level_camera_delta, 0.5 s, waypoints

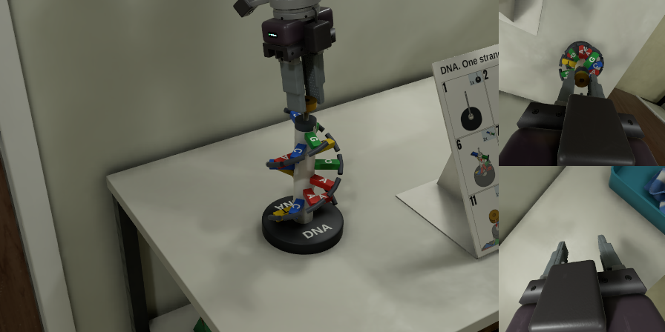R 912 517 1391, 8 80 59, 99 0 -14, 60. L 74 487 914, 12 98 -13, -73 0 -68, 28. Base. Camera 1522, -1 55 84, 100 1 0

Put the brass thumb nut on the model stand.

R500500500 L499511500500500500472 B500500500
